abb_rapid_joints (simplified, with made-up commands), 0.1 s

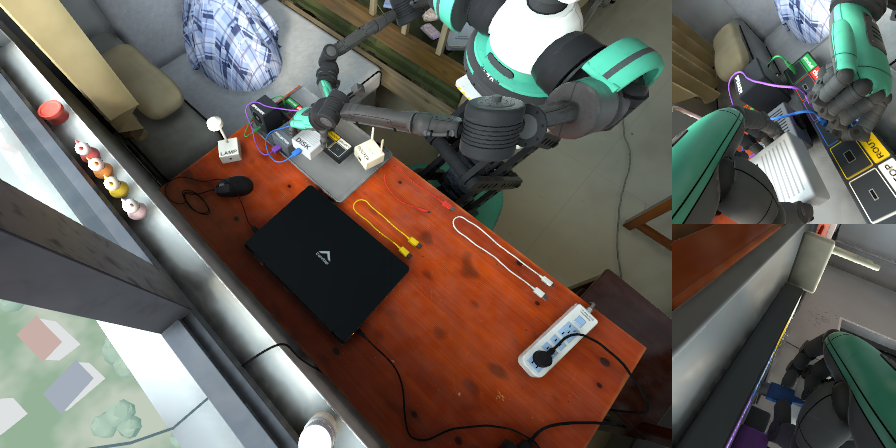R joints -2 51 0 108 113 -45 -148, 509 -240 56, 89 27 -37, -30 95 -3, 4, tips 16 33 107, 19 60 108, 6 45 63, -10 43 55, -22 42 51. L joints 112 -2 -118 66 -54 35 159, 539 -175 104, 2 2 -100, -27 96 1, 69, tips 17 -10 125, 21 -93 125, 4 -94 125, -12 -94 121, -28 -89 109. Torso joints 212. Base. Camera 758 409 878, -17 -37 -91, -88 48 -3
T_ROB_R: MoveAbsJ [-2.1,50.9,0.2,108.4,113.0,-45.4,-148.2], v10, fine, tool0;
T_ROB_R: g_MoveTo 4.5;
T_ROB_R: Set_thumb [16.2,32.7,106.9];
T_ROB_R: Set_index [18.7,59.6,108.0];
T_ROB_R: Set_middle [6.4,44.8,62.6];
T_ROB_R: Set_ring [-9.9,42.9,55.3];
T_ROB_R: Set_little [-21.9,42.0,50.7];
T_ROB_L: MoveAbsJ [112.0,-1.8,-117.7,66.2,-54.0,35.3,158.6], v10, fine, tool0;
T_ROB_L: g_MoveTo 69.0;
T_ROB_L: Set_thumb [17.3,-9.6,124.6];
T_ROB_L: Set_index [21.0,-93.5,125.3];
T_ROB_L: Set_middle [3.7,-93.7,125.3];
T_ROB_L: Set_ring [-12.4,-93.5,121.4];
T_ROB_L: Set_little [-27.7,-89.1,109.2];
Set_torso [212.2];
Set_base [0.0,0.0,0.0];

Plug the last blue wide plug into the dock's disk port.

T_ROB_R: MoveAbsJ [-1.9,50.7,0.4,108.1,113.4,-45.7,-148.3], v20, fine, tool0;
T_ROB_R: g_MoveTo 0.0;
T_ROB_R: Set_thumb [20.1,48.3,98.4];
T_ROB_R: Set_index [21.6,43.3,96.8];
T_ROB_R: Set_middle [6.4,44.5,63.2];
T_ROB_R: Set_ring [-10.2,43.1,55.5];
T_ROB_R: Set_little [-21.5,42.1,50.8];
T_ROB_L: MoveAbsJ [112.1,-1.8,-117.7,66.2,-54.0,35.4,158.6], v10, fine, tool0;
T_ROB_L: g_MoveTo 53.9;
T_ROB_L: Set_thumb [20.4,-68.6,100.6];
T_ROB_L: Set_index [20.4,-56.9,121.5];
T_ROB_L: Set_middle [4.5,-73.7,123.2];
T_ROB_L: Set_ring [-12.5,-84.8,121.7];
T_ROB_L: Set_little [-27.7,-88.9,109.3];
Set_base [-0.1,0.1,0.0];
